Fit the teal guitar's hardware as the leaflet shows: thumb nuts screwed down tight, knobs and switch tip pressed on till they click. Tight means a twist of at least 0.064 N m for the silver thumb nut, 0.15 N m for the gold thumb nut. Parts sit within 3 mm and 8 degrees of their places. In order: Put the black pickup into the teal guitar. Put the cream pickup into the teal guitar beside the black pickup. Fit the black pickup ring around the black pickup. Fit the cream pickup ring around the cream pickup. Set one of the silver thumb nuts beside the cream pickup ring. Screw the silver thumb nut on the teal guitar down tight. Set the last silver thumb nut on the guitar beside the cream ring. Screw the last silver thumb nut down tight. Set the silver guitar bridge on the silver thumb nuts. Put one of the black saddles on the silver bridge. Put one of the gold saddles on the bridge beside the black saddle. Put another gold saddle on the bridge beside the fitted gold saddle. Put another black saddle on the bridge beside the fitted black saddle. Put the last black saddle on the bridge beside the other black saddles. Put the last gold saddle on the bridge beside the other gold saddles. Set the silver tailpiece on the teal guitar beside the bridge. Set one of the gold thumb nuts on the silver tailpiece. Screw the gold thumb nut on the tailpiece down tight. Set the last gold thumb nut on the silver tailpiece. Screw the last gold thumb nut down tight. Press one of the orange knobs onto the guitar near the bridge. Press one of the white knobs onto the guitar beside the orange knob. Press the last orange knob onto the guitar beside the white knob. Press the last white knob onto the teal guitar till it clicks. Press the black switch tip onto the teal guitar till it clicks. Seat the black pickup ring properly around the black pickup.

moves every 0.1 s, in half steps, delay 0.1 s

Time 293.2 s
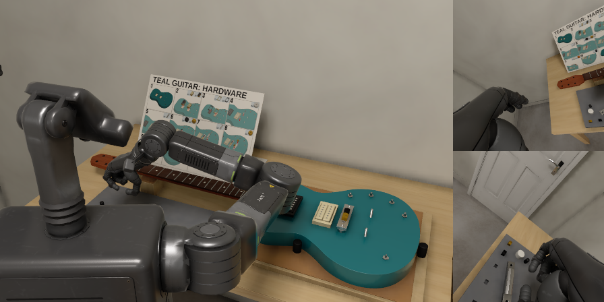C531 R425681498491600504409490540011t518528606i518565607m506543574r490540566l478539560e527655464 L369592478501600501500501400096t515512623i521394624m504394625r487393622l472396602e320601431

R396516506
R406534504e416510519
R436558502e445522507
R467572501
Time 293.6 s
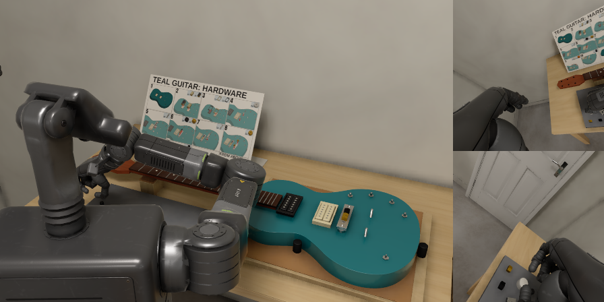C531 R404685499491600504409490540011t518528606i518565607m506543574r490540566l478539560e507655470 L369592478501600501500501400096t515512623i521394624m504394625r487393622l472396602e320601431

R493574499
R502564499
R504548500
R502536499
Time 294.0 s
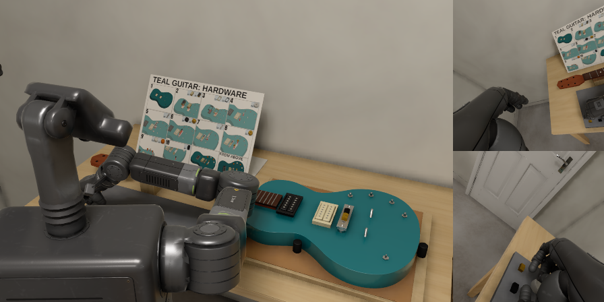C531 R402700499491599504409490540011t518528606i518565607m506543574r490540566l478539560e504662469 L369592478501600501500501400096t515512623i521394624m504394625r487393622l472396602e321600431

R502518499
hold
R504498498
hold
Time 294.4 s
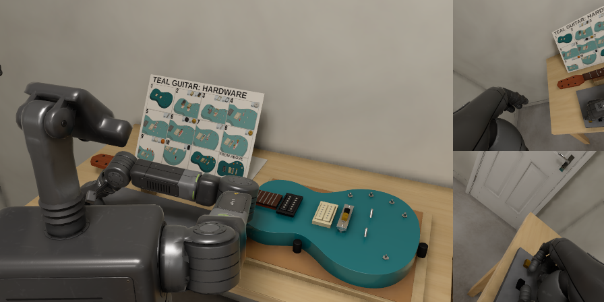C531 R402703499491599504409490540011t518528606i518565607m506543574r490540566l478539560e504665468 L369592478501600501500501400096t515512623i521394624m504394625r487393622l472396602e320601431

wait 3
R504498498
R505498497
hold
hold
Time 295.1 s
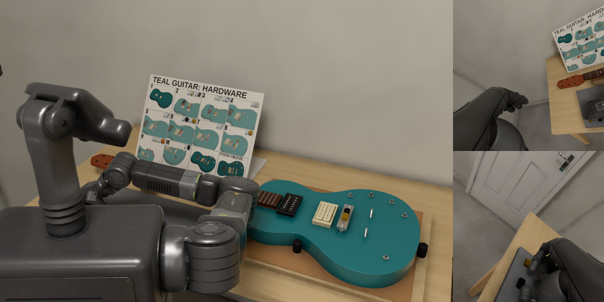C531 R402703499491599504409490540011t518528606i518565607m506543574r490540566l478539560e504665468 L369592478501600501500501400096t515512623i521394624m504394625r487393622l472396602e320601431

hold
R501500497
R501504497500502500500
R501510497
R501516497
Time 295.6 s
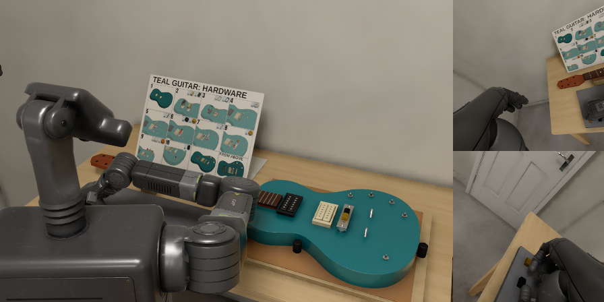C531 R402704499491599504409490540011t518528606i518565607m506543574r490540566l478539560e505666468 L369592478501600501500501400096t515512623i521394624m504394625r487393622l472396602e320601431

R502516499
R502514499
hold
R504502498
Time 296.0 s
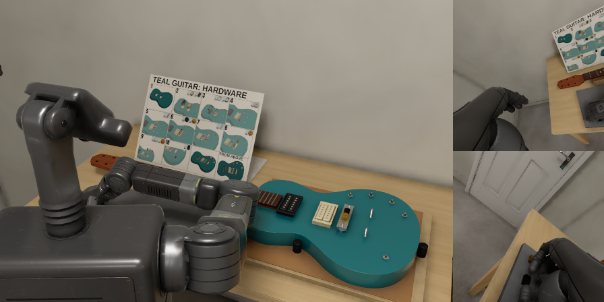C531 R402707499491599504409490541011t518528606i518565607m506543574r490540566l478539560e504667467 L369592478501600501500501400096t515512623i521394624m504394625r487393622l472396602e320601431

hold
Rt499505500i500496500
hold
Rt500504500i501496500
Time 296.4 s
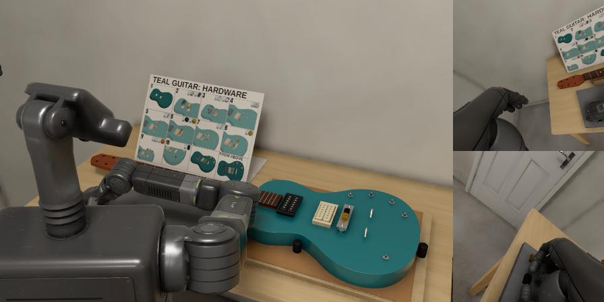C531 R402708499491599504409490541007t517531606i518563607m506543574r490540566l478539560e505668467 L369592478501600501500501400096t515512623i521394624m504394625r487393622l472396602e320601431

Ri500495500
Rt500501500i500495500
Rt500497500i499500500
Rt500500499i500499498m500500499r500500499l501500499
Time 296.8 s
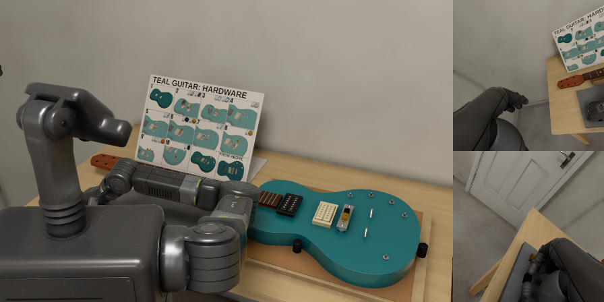C531 R402708499491599504409490541003t517533606i518559608m506543574r490540566l478539560e505668467 L369592478501600501500501400096t515512623i521394624m504394625r487393622l472396602e320601431

Rt501503498i501497497m500500497r500500497l501500497
R501498497t501505498i501495497
Rm500500497r500500497
Rt500505499i501494499m500500497r500500497l500500498
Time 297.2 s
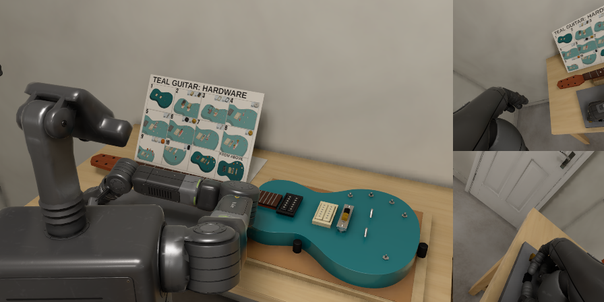C531 R402708499491599504409490541003t518533605i518559606m506543571r490540563l479539557e505668467 L369592478501600501500501400096t515512623i521394624m504394625r487393622l472396602e320601431

Rm500500497l500500498
Rt500505498i501494498m500500497r500500497l500501498
Rm500500497r500501497l501501498
R502496499
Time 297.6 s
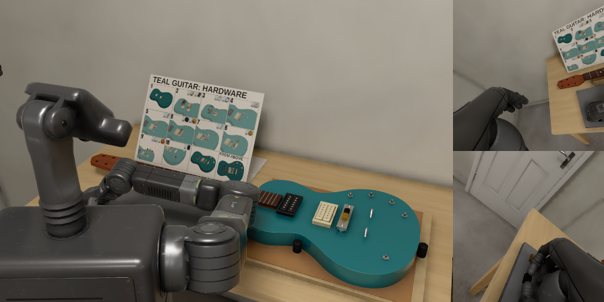C531 R402708499491599504409490541002t517534606i519558608m506543568r490540560l479540554e505668467 L369592478501600501500501400096t515512623i521394624m504394625r487393622l472396602e320601431

R502490499m500500497r500501498l500501498
R502484499
R501480497
R501476497m500501498r500501499l500501498
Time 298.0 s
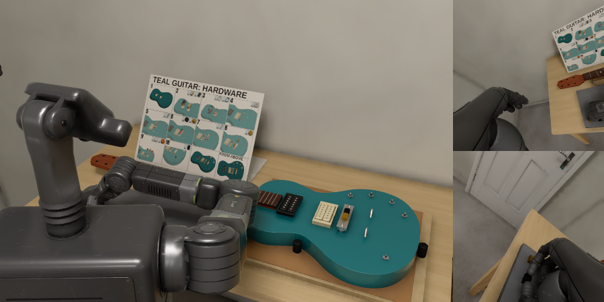C531 R402706499491599504409490541002t517534606i518558608m506544564r490541558l479541552e504667467 L369592478501600501500501400096t515512623i521394624m504394625r487393622l472396602e320601431

R502472499
R502476499
Rr499501499
hold
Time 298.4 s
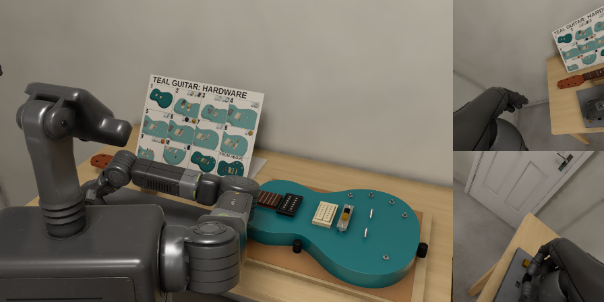C531 R402702499491599504409490541003t517534606i518558608m506544563r490542557l478542551e504665468 L369592478501600501500501400096t515512623i521394624m504394625r487393622l472396602e320601431

hold
R501474497
R503448496
R508420498e504452513
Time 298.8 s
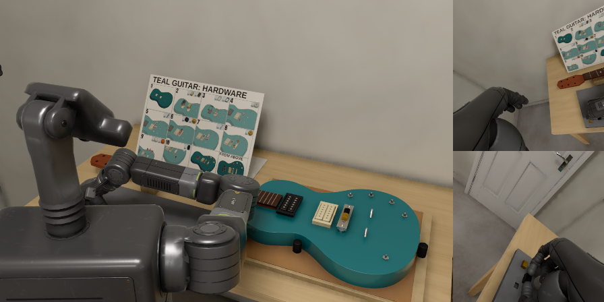C531 R402699499491599504409490541003t517534606i518558608m506544563r490542556l478542551e504664468 L369592478501600501500501400096t515512623i521394624m504394625r487393622l472396602e320601431

R519412497
R547416497
R579438493500498500500
R604464494
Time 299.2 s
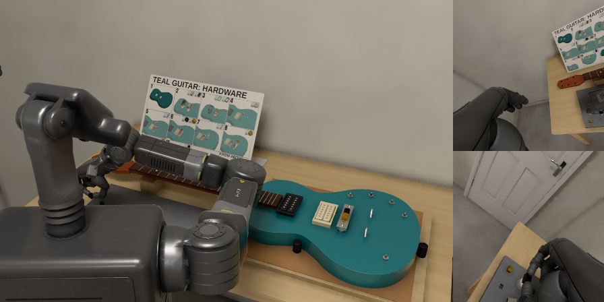C531 R408683499491599505409490541003t517534606i518558608m506544563r490542556l478542551e508655470 L369592478501600501500501400096t515512623i521394624m504394625r487393622l472396602e320601431

R612486492
R615496493
R612500492
R612500492e593496448
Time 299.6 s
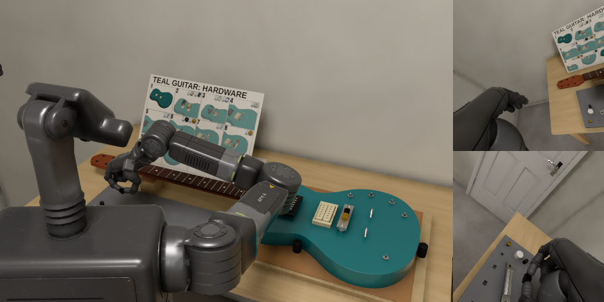C531 R428680498490599505409489540003t517534606i518558608m506544563r490542556l478542551e527655464 L369592478501600501500501400096t515512623i521394624m504394625r487393622l472396602e320601431

R614500491499498498500
R615498493
R615498493
R614498491
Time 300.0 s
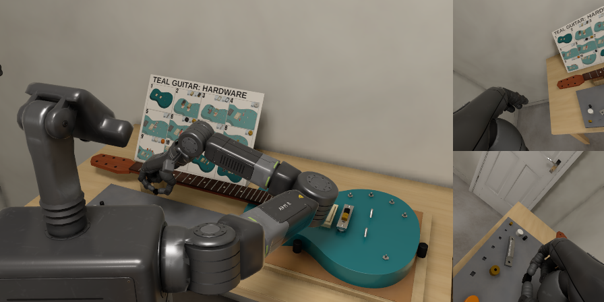C531 R453680496491599505409490540003t517534606i518558608m506544563r490542556l478542551e545654452 L369592478501600501500501400096t515512623i521394624m504394625r487393622l472396602e320601431

R614498491
R612498492498498501500
R612498492
R613498494e547480428
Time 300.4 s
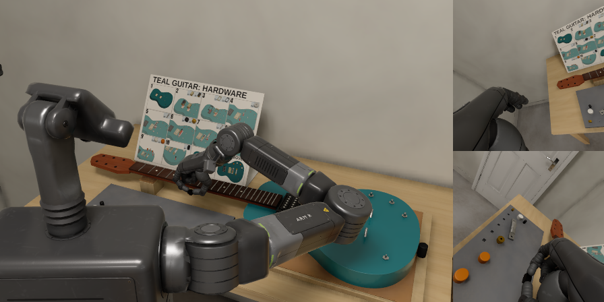C531 R476680495490599504409489539003t517534606i518558608m506544563r490542556l478542551e559653438 L369592478501600501500501400096t515512623i521394624m504394625r487393622l472396602e320601431

R613498494
R612498492
R612500492
R612498492499498498500
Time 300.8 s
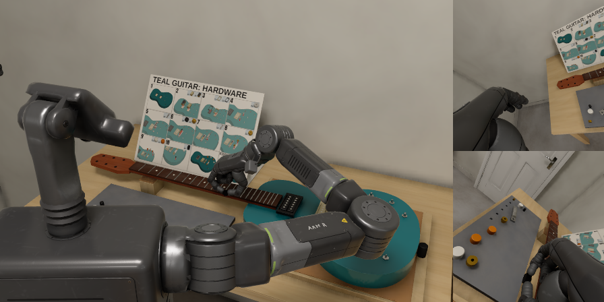C531 R499680493490599504409489539003t517534606i518558608m506544563r490542556l478542551e567650423 L369592478501600501500501400096t515512623i521394624m504394625r487393622l472396602e320601431

R610498493
R610498493
R613498494
R610498493
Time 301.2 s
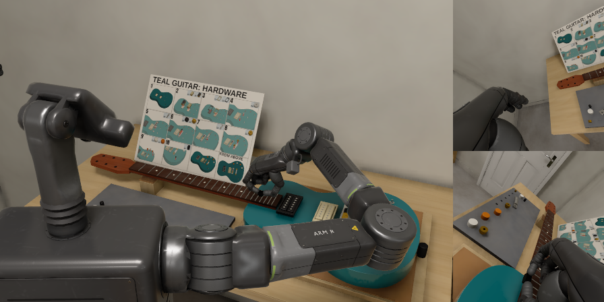C531 R522680492490599504408489538003t517534606i518558608m506544563r490542556l478542551e571646412 L369592478501600501500501400096t515512623i521394624m504394625r487393622l472396602e320601431

R612498492
R610498493
R610498493500498500500
R610498493
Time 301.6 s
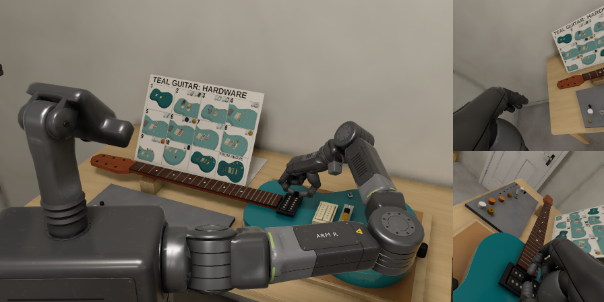C531 R542680491490599504408489538003t517534606i518558608m506544563r490542556l478542551e573644407 L369592478501600501500501400096t515512623i521394624m504394625r487393622l472396602e320601431

R606498493e497498512
R599500494e495498522
R589504496
R572514496
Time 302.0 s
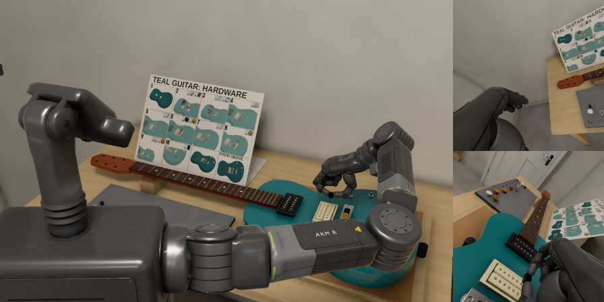C531 R564680490489599504408488537003t517534606i518558608m506544563r490542556l478542551e572644410 L370592478501600501500501400096t515512623i521394624m504394625r487393622l472396602e320601431

R552524497
R528528498
R511528499
R500518500
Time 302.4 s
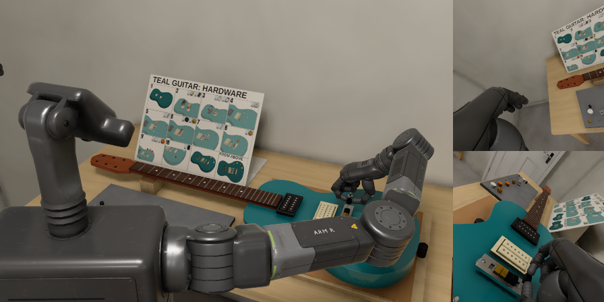C531 R577685489489599504408489537003t517534606i518558608m506544563r490542556l478542551e571646414 L370592478501600501500501400096t515512623i521394624m504394625r487393622l472396602e320601431

hold
hold
R497496499
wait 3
R496496500
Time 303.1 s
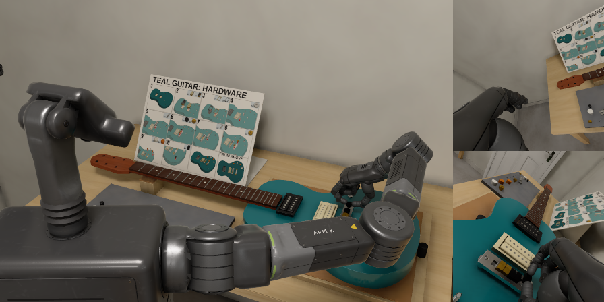C531 R577687489490599504408489537003t517534606i518558608m506544563r490542556l478542551e571647414 L370592478501600501500501400096t515512623i521394624m504394625r487393622l472396602e320601431

R493496499
hold
hold
hold
R500498500505498502500
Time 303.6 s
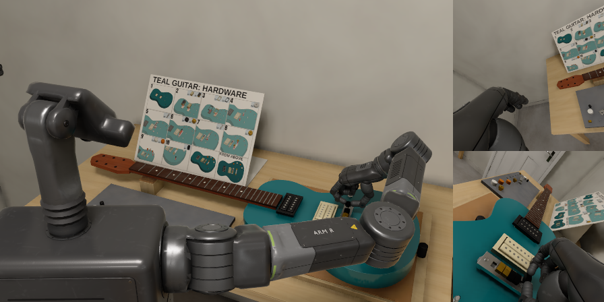C531 R576687489490599504408489537003t517534606i518558608m506544563r490542556l478542551e571647414 L370592478501600501500501400096t515512623i521394624m504394625r487393622l472396602e320601431

R500500500508496503500
R499504498
R499506498503498501500
R497504499
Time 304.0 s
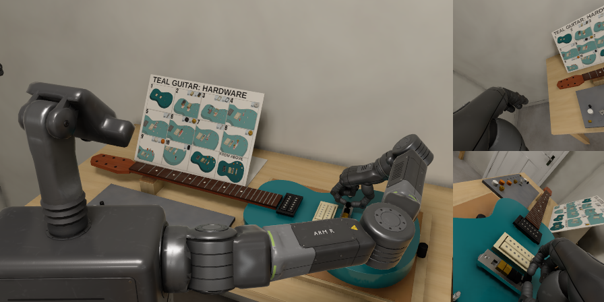C531 R576688489489599507407487535003t517534606i518558608m506544563r490542556l478542551e571647414 L370592478501600501500501400096t515512623i521394624m504394625r487393622l472396602e320601431

R496502497
R496502497
R499502498
R497504499
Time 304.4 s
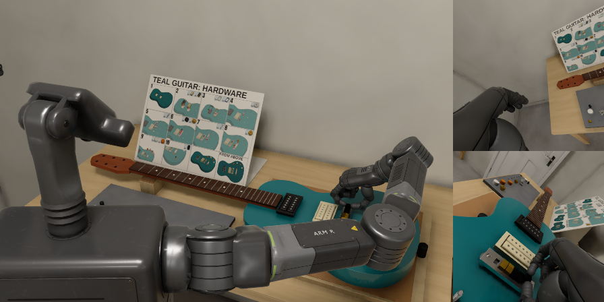C531 R576689489488599507407486535003t517534606i518558608m506544563r490542556l478542551e571647413 L369592478501600501500501400096t515512623i521394624m504394625r487393622l472396602e320601431

R497504499
hold
hold
R498500501
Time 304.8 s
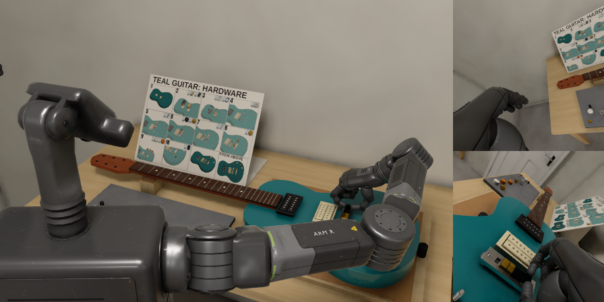C531 R576690489488599508407486535003t517534606i518558608m506544563r490542556l478542551e571647413 L369592478501600501500501400096t515512623i521394624m504394625r487393622l472396602e320601431

R499500503
hold
R496500502
R495498498
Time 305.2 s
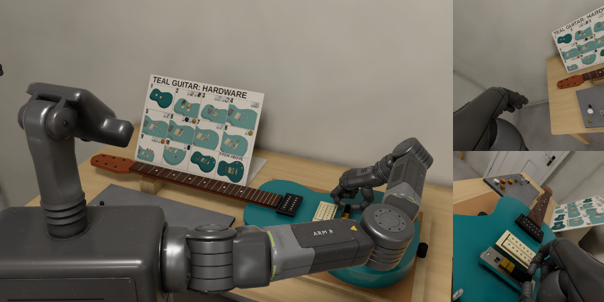C531 R576690489488599507407486535003t518534606i518558608m506544563r490542556l478542551e571648414 L369592478501600501500501400096t515512623i521394624m504394625r487393622l472396602e320601431

hold
R496500497
R498500496
hold
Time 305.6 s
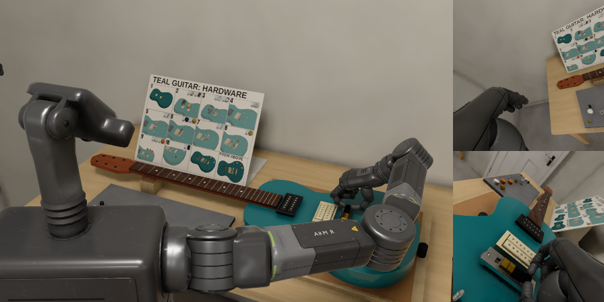C531 R576690489488599508407486535003t517534606i518558608m506544563r490542556l478542551e571647413 L370592478501600501500501400096t515512623i521394624m504394625r487393622l472396602e320601431

R499498498
R500498500
R501498502
hold
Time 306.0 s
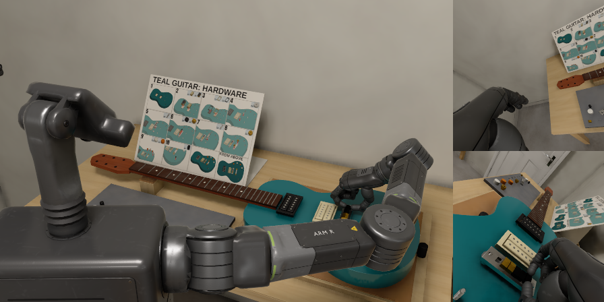C531 R576690489488599507407486535003t517534606i518558608m506544563r490542556l478542551e571647413 L370592478501600501500501400096t515512623i521394624m504394625r487393622l472396602e320601431

R497496504
R496498500
hold
R496498497
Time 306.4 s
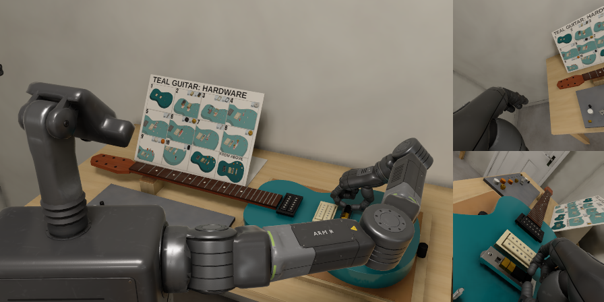C531 R576690489488599507407486535003t517534606i518558608m506544563r490542556l478542551e571648414 L370592478501600501500501400096t515512623i521394624m504394625r487393622l472396602e320601431

hold
hold
R497498499
R497500499t501504498i501496498
Rt500501499i500498499
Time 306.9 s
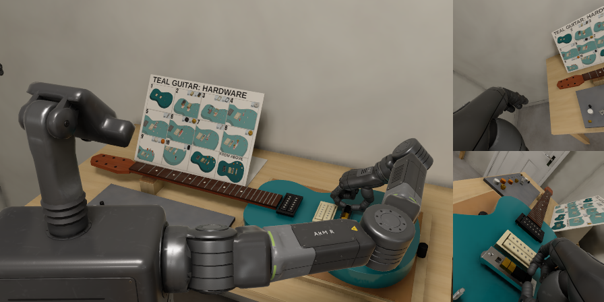C531 R576690489488599507407486535003t517534606i518558608m506544563r490542556l478542551e571648413 L370592478501600501500501400096t515512623i521394624m504394625r487393622l472396602e320601431

Rt500499500i500501500
Rt500498500
R497498499t500497500i500502500
Rt500497501i500503500
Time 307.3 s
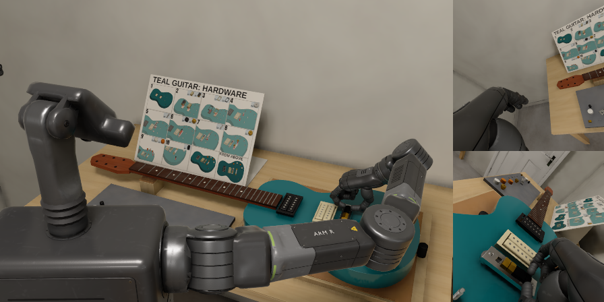C531 R576691489488599507407486535004t517533606i518559608m506544563r490542556l478542551e571648413 L369592478501600501500501400096t515512623i521394624m504394625r487393622l472396602e320601431

Rt500496500i500504500
Rt500498500i499504500m500499503r500499502l500499501
hold
Rm500499506r500500503l500498504
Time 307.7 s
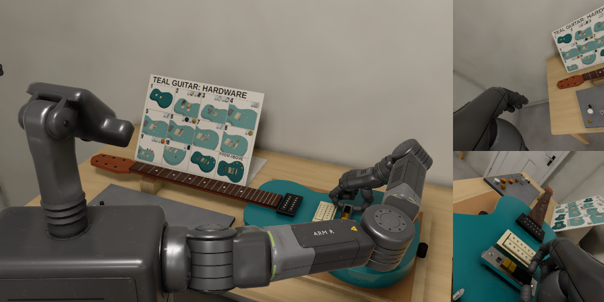C531 R576691489488599507407486535010t517528606i518564608m506544563r490542556l478542551e571648413 L370592478501600501500501400096t515512623i521394624m504394625r487393622l472396602e320601431

R497496499m500500506r500499503l501497504
R497492499m500500506l501499505
R497488499m500500505r500499506
R497482499l500500503
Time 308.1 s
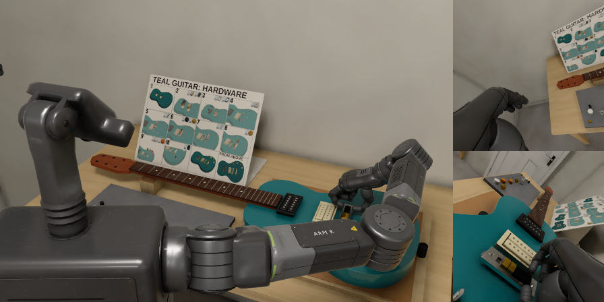C531 R576691489488599507407486535011t517528606i517565608m506543570r490541560l478539555e571648413 L370592478501600501500501400096t515512623i521394624m504394625r487393622l472396602e320601431

R497478499r500500504l501499502
R499474498l500500502
R499474498
R497480499l500500501
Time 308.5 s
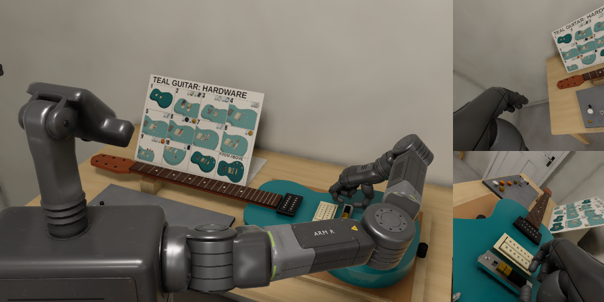C531 R576687489488599507407486535011t517528606i517565608m506543574r490540565l479539558e571647413 L370592478501600501500501400096t515512623i521394624m504394625r487393622l472396602e320601431

hold
R497496499
hold
hold
R482482500
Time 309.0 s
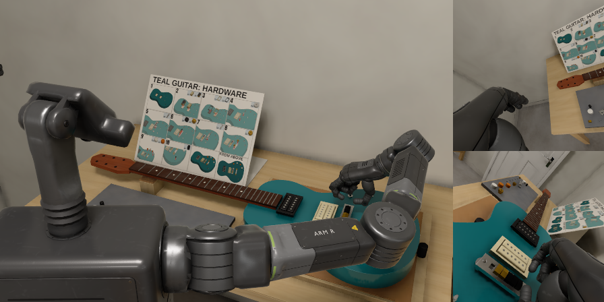C531 R576685489488599507407486535011t517528606i517565608m506543574r490540566l478539560e571646413 L370592478501600501500501400096t515512623i521394624m504394625r487393622l472396602e320601431

R463470502
R433472504
R405484506
R387492506500502500500
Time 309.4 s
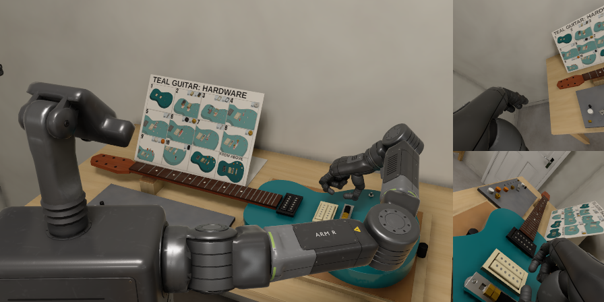C531 R567681490489599507407487535011t517528606i517565608m506543574r490540566l478539560e572645411 L369592478501600501500501400096t515512623i521394624m504394625r487393622l472396602e320601431

R384496508
R381498507
R380498510e500498504
R382498509500502500500
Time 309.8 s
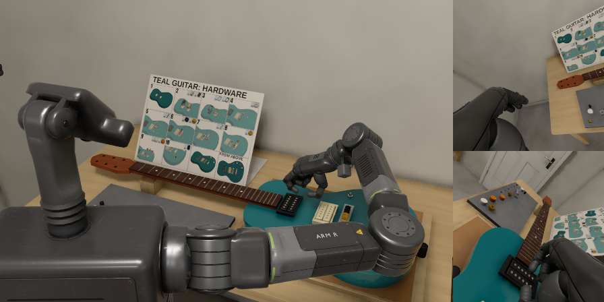C531 R544680492489599507407487536011t517528606i517565608m506543574r490540566l478539560e573645407 L369592478501600501500501400096t515512623i521394624m504394625r487393622l472396602e320601431

R380498510
R379498508
R382498509
R381496507498502501500
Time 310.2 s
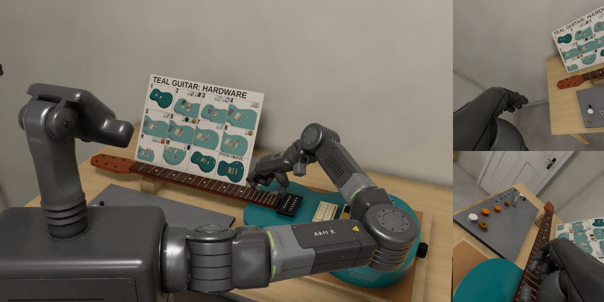C531 R523680493490599507408488537011t517528606i517565608m506543574r490540566l478539560e572646411 L369592478501600501500501400096t515512623i521394624m504394625r487393622l472396602e321601431

R384498508
R382498509e475516559
R384498508e471512563
R381498507
